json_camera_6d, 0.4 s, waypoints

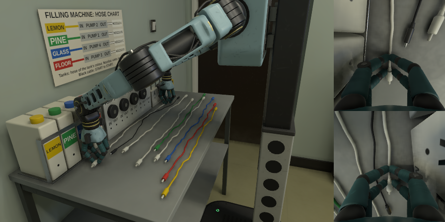R 0 -58 1465, 1 94 33, -81 -18 56, 0, tips 19 -6 130, 19 6 130, -19 12 131, -19 -11 131. L -262 177 908, 5 91 41, 98 3 -19, 0, tips 19 6 131, 19 -6 132, -19 -11 130, -19 12 130. Base. Camera 501, -5 -93 -37
{"right": {"position": [0.000, -0.058, 1.465], "rotation": [-0.593, 0.274, -0.757, -0.805, -0.185, 0.564], "gripper": 0.000, "thumb": [0.019, -0.006, 0.130], "index": [0.019, 0.006, 0.130], "middle": [-0.019, 0.012, 0.131], "ring": [-0.019, -0.011, 0.131]}, "left": {"position": [-0.262, 0.177, 0.908], "rotation": [0.186, -0.412, 0.892, 0.981, 0.029, -0.191], "gripper": 0.000, "thumb": [0.019, 0.006, 0.131], "index": [0.019, -0.006, 0.132], "middle": [-0.019, -0.011, 0.130], "ring": [-0.019, 0.012, 0.130]}, "base": [0.000, 0.000, 0.000]}

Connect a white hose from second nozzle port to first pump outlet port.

{"right": {"position": [0.006, -0.090, 1.448], "rotation": [-0.561, 0.281, -0.779, -0.828, -0.170, 0.535], "gripper": 0.000, "thumb": [0.019, 0.023, 0.108], "index": [0.019, -0.035, 0.091], "middle": [-0.019, -0.033, 0.092], "ring": [-0.019, 0.033, 0.092]}, "left": {"position": [-0.256, 0.144, 0.892], "rotation": [0.219, -0.410, 0.885, 0.974, 0.040, -0.223], "gripper": 0.000, "thumb": [0.019, -0.027, 0.106], "index": [0.019, 0.039, 0.089], "middle": [-0.019, 0.032, 0.093], "ring": [-0.019, -0.031, 0.094]}, "base": [0.000, 0.000, 0.000]}
